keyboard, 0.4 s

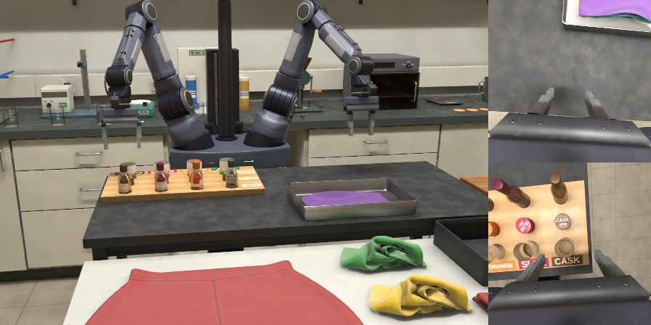R -403 415 1648, 2 98 -19, -99 0 -13, 95. L 398 394 1725, 2 99 -17, -99 0 -13, 59. Base. Camera 550, 0 28 96, 100 1 0

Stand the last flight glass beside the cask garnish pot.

R> a28 r45 w11 z15
